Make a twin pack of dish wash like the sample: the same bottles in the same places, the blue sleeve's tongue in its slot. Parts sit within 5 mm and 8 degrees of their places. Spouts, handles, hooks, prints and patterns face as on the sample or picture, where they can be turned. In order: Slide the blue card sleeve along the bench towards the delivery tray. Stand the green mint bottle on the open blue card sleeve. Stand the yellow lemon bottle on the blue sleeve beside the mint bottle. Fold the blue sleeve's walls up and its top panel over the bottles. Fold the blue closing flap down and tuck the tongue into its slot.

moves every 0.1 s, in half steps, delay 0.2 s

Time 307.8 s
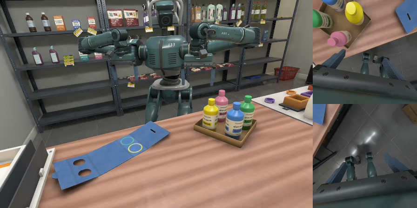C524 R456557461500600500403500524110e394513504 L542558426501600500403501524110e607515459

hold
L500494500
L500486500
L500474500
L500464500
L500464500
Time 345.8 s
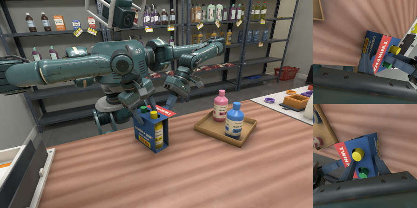C524 R489570381526594522429534439056e400523357 L506575397458583463437444446000e575524477

L490502490
L487506486497500505500
L483506485494500509500
L482506483487500515500
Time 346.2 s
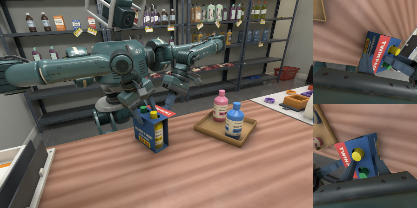C524 R489570381525594521428533438056e400522357 L505574396461586466436448444000e574521472

L485508485483500518500
R500506500 L492506489485500517500e510522520
L499504496489500514500
L512498510
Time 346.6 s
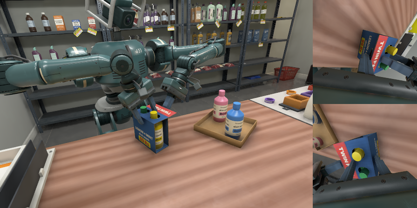C524 R489570381526594521429533439056e400523357 L502576393452577458442437449000e575526474

L527492523
L525482522
L514474511
L502468502
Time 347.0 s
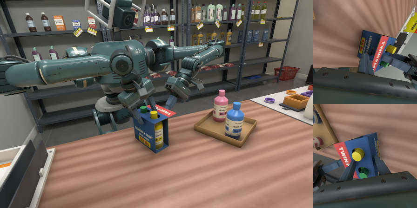C524 R489570381526594522429534439056e400523357 L505575396450574456444433451000e576527479

L495468495
L486486489498500502500
L481508483497500505500
L485522485493500507500
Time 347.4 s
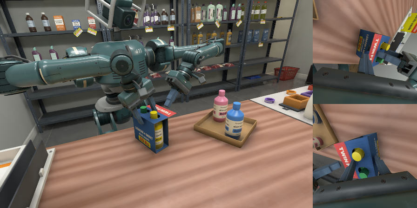C524 R489570381526594522429534439056e400523357 L505568396449574456444433451000e576525481

L492526489488500512500
L492526491485500517500
L492528489481500520500
R502506502504500497500 L490524488482500522500e503540516
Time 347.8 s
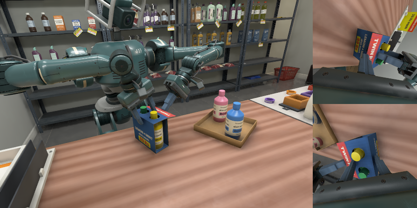C524 R489570381526594521429533439056e400523357 L503573394445568452448427455000e577529480

R500504502507500493500 L488518488483500519500
R500500500513500485500 L488510488485500517500
R500496500517500481500 L490502490489500514500
R500496500515500483500 L492498491492500510500
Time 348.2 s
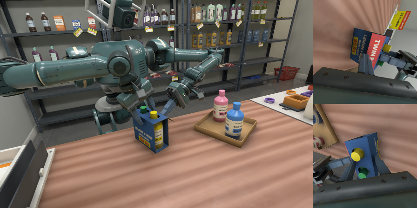C524 R489570381529593524430538440056e399524357 L500577392436554445459416465000e577537484

R500496502511500486500 L492498491
R502498502 L490500492
L488500492
L491502494
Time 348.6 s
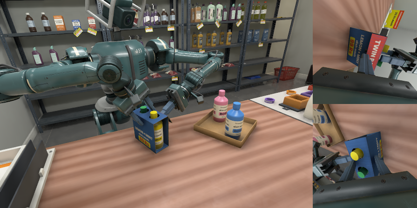C524 R488570380538587533434550444056e392528357 L499577390433547442464412469000e577542484

R503502504 L493502495
R503504504 L493504497
R502506502 L493506497
R502508502 L495506497
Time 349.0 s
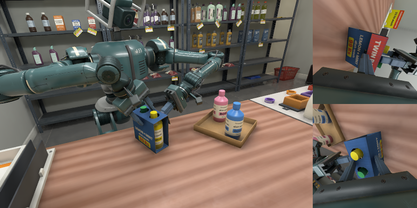C524 R488570381538586533434550444056e392528357 L498577389433547442464412469000e577541482

R500508502502500500497 L495508497500500500500
R500510502502500500509 L495508497
R502510502 L495508497
L493504495
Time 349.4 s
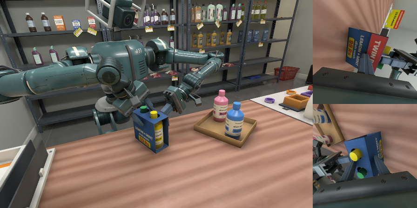C524 R488571381538586533434550444054e392529357 L497579388433547442464412469000e576542481

R500506502 L493502495
L493502495
L493502495
hold
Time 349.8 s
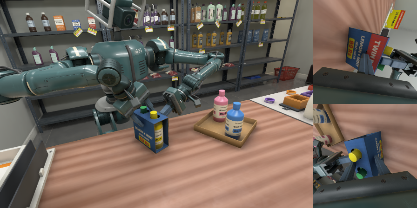C524 R488571381539586533435551444056e392529357 L496579388433547442464412469000e576542480

R502504502
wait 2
R500496500498500500540 L500496502
R498488498496500503540 L510490508502500500540
R495474497497500505540 L520482519502500498540
R493462493495500505540 L529476525502500498540
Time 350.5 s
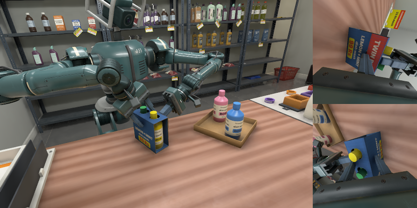C524 R488571380538587532434550443067e392528357 L497578388433547442464412469000e576542481

R488448488493500507534 L532466529505500495540
R482438483493500507500 L534458530508500490540
R476428480494500509500e497456507 L534448530510500488540
R473426477494500509500 L534446530512500488540
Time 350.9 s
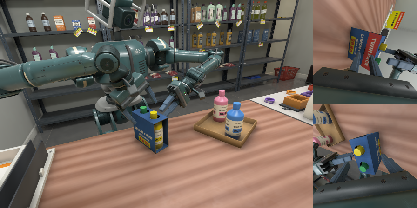C524 R486561378533590529432544441103e393523358 L503572394435552444461414466034e578538488

R476436480493500507500 L527452525510502488537
R483454485495500505500 L519466517508502490500e500466512
R490476492 L509482506e501480506
L504494501
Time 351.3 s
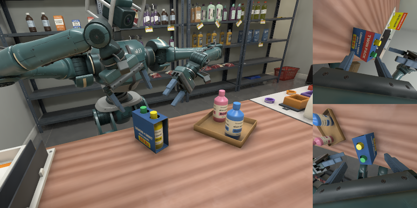C524 R481549375529592525430538440110e392517359 L509563399439560448454420461066e579532493

hold
hold
L500500500
hold
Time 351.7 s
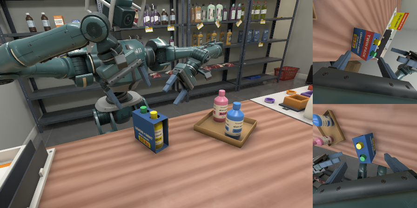C524 R480547374528593524430537439110e392515359 L509561399440561449453421460080e579530493

hold
hold
hold
hold
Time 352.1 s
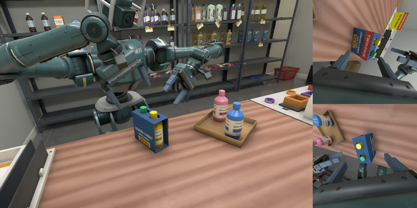C524 R480547374528593524430537439110e392516359 L509561399440561449453421460080e579530493

hold
hold
hold
hold
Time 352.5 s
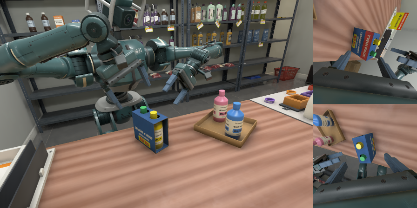C524 R480547374528593524430537440110e392516359 L509561399440561449453421460080e579530493

done
